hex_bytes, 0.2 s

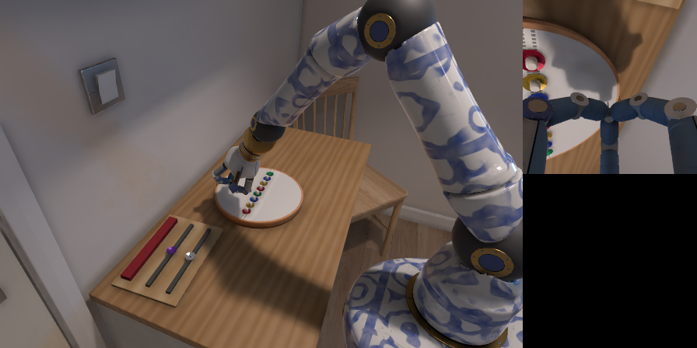R -74 537 713, -39 86 33, -65 -51 56, 5, tips 0 -11 132, 9 5 132, -9 5 132. Base. Camera 626, 2 58 82, 100 -3 0

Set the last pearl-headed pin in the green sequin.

5AA80280799979C87DFFF800800800800800800800800800800800800
